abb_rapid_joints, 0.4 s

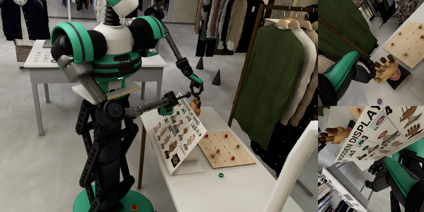R joints 41 -7 -87 80 82 -64 95, 99 292 260, -88 46 -12, 23 18 -96, 28, tips 15 25 124, 21 69 125, 4 68 125, -12 69 122, -28 71 109. L joints 68 137 -124 119 -1 -15 102, 100 595 230, 4 1 -100, -72 -69 -4, 9, tips 15 -35 124, 24 -59 125, 6 -60 125, -10 -43 56, -22 -42 51. Torso joints 453. Base. Camera 909 -697 937, -57 67 -48, 72 69 10
T_ROB_R: MoveAbsJ [40.6,-7.0,-86.8,80.3,81.8,-64.2,95.3], vmax, fine, tool0;
T_ROB_R: g_MoveTo 28.0;
T_ROB_R: Set_thumb [15.0,25.3,124.3];
T_ROB_R: Set_index [21.0,68.5,125.4];
T_ROB_R: Set_middle [4.1,68.1,124.9];
T_ROB_R: Set_ring [-12.4,68.6,121.7];
T_ROB_R: Set_little [-27.6,70.9,109.2];
T_ROB_L: MoveAbsJ [67.6,136.7,-123.9,118.8,-1.3,-15.0,102.0], vmax, fine, tool0;
T_ROB_L: g_MoveTo 9.4;
T_ROB_L: Set_thumb [15.3,-35.0,124.1];
T_ROB_L: Set_index [23.5,-59.1,124.8];
T_ROB_L: Set_middle [6.4,-59.7,124.9];
T_ROB_L: Set_ring [-10.0,-42.6,55.7];
T_ROB_L: Set_little [-21.9,-42.1,50.7];
Set_torso [453.3];
Set_base [0.0,0.0,0.0];

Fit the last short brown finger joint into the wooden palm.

T_ROB_R: MoveAbsJ [40.6,-7.1,-86.8,80.2,81.9,-64.2,95.2], vmax, fine, tool0;
T_ROB_R: g_MoveTo 28.3;
T_ROB_R: Set_thumb [15.0,25.1,124.3];
T_ROB_R: Set_middle [4.1,68.3,125.3];
T_ROB_R: Set_ring [-12.5,68.6,121.8];
T_ROB_R: Set_little [-27.6,71.3,109.2];
T_ROB_L: MoveAbsJ [67.6,136.6,-123.9,118.7,-1.2,-15.1,102.0], vmax, fine, tool0;
T_ROB_L: g_MoveTo 8.2;
T_ROB_L: Set_thumb [15.3,-34.8,124.1];
T_ROB_L: Set_index [23.6,-59.6,125.3];
T_ROB_L: Set_ring [-10.1,-42.8,55.6];
T_ROB_L: Set_little [-21.5,-42.1,50.6];
